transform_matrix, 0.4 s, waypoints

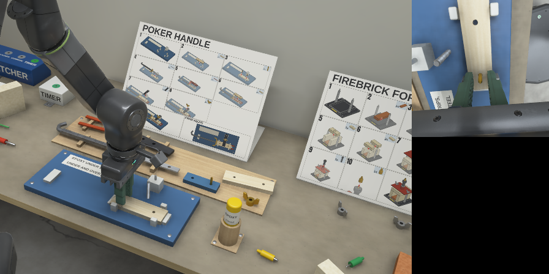R 256 -355 49, 0 0 -100, -82 57 0, 20. Base. Camera -494 -298 772, 77 -24 -59, -23 -97 10
matrix: -0.574 -0.819 0.000 0.256 -0.819 0.574 0.004 -0.355 -0.003 0.002 -1.000 0.049; gripper: 0.020
base: 0.000 0.000 0.000

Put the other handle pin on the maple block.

matrix: -0.574 -0.819 0.000 0.257 -0.819 0.574 0.003 -0.367 -0.003 0.002 -1.000 0.083
